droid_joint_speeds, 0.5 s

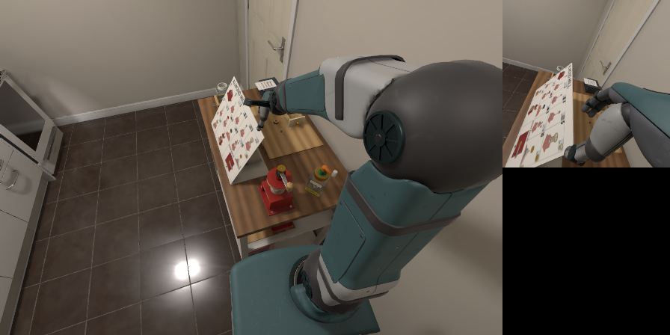R joints -4 3 125 9 25, 558 61 1209, 13 26 -96, 96 -27 6, 63, tips 15 8 124, 23 85 126, 6 86 125. Torso joints 766. Base. Head -7 55. Camera 12 164 1707, 57 -7 -81, -13 -99 0

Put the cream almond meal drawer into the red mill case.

[0.22, 0.54, -0.34, -0.36, -0.50, 0.59, 0.001, 0.015, -0.001, 0.000, -0.008, -0.001, 0.000, -0.011, -0.001, 0.000, 0.000, 0.000, 0.000, 0.00, 0.00]
